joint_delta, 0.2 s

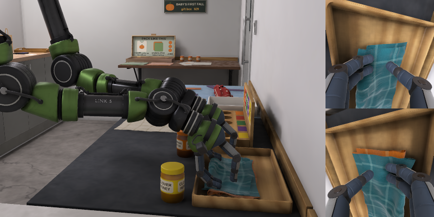R joints -19 14 72 -39 -28 -136, 684 -68 36, 42 0 -91, -91 0 -42, 22, tips 0 -20 146, 12 19 146, -12 19 147. L joints -13 12 76 -30 -26 -147, 681 119 37, 42 1 -91, 91 1 42, 23, tips 0 20 146, 12 -19 147, -12 -19 146. Torso joints 682. Base. Camera 675 -931 399, -16 96 -21, 99 16 0

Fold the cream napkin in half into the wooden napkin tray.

R500487571578440419502t500498500i500502500m500502500 L499488568563436435502t500502500i500498500m500498500
